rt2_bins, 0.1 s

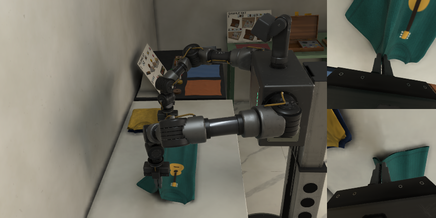R 553 -278 73, 0 0 -100, -100 0 0, 5. L 556 164 73, 0 0 -100, -100 0 0, 5. Base. Camera 323 1253 1112, 14 -85 -50, -99 -11 -8

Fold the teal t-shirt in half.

0 124 128 135 128 128 128 240 123 128 135 128 128 128 240 128 128 128
